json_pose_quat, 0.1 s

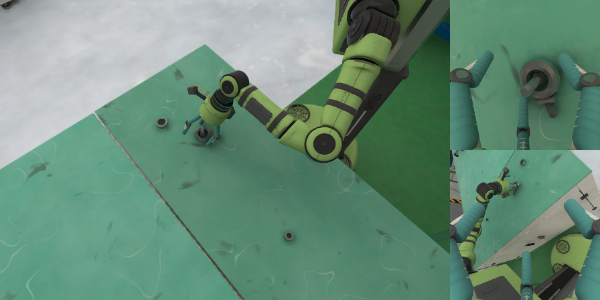R 358 -58 352, 43 71 -56, 70 -66 -29, 102. L 492 418 25, 45 27 -85, 8 -96 -26, 87. Camera 301 863 828, 10 -45 -89, -98 -22 0
{"right": {"position": [0.358, -0.058, 0.352], "rotation": [0.300, -0.835, -0.287, -0.363], "gripper": 0.102}, "left": {"position": [0.492, 0.418, 0.025], "rotation": [0.138, -0.962, -0.008, -0.235], "gripper": 0.087}}

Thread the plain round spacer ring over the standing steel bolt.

{"right": {"position": [0.358, -0.058, 0.353]}, "left": {"position": [0.497, 0.417, 0.052], "rotation": [0.136, -0.962, -0.002, -0.236]}}
